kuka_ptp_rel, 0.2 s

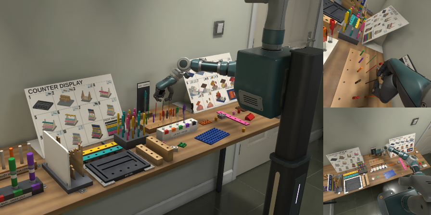R joints 65 25 -68 65 87 -57 -37, 659 -17 103, 2 3 -100, 41 91 4, 4, tips 17 33 106, 18 61 108, 6 43 74, -10 40 66, -21 39 59. Torso joints 710. Base. Camera -709 1152 785, 71 -60 -37, -64 -77 4

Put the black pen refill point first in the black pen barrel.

GRIP(0.0)
SET_thumb({thumb_x 0.0, thumb_y 3.9, thumb_z -0.1})
SET_index({index_x 0.2, index_y -4.5, index_z 0.1})
